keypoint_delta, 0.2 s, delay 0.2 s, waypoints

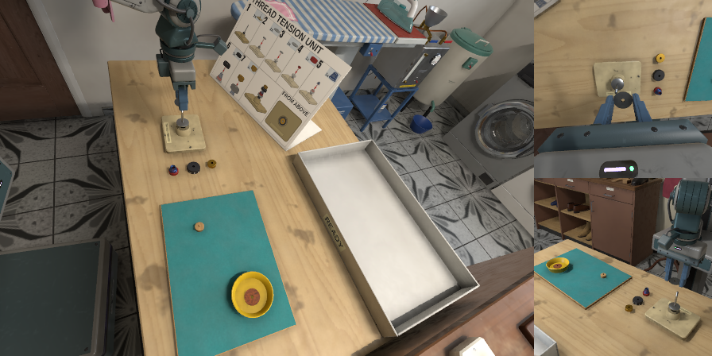R -114 452 517, 0 100 -1, 36 -1 -93, 33. Camera 598, 19 81 56, 97 -23 0

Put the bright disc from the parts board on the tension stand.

R496514513502500496498501505
